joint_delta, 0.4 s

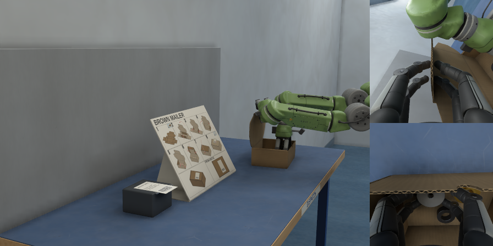R joints -23 -7 58 44 39 -116 -29, 486 -27 857, 1 0 -100, -2 100 0, 45, tips 18 -33 146, 18 28 145, -18 29 145, -18 -30 146. L joints 15 -14 54 58 115 -101 -36, 562 69 1077, 38 -92 -10, -26 -1 -96, 3, tips 18 13 147, 18 -7 145, -18 -12 146, -18 12 146. Torso joints 775. Base. Camera 135 1998 1350, 37 -91 -17, -93 -38 0

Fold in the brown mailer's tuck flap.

R500511451524494516492503t500501500i500504502m500506501r500498501 L524545556430476395797499t500500500i500499499m500500500r500495498 T505 B500500500
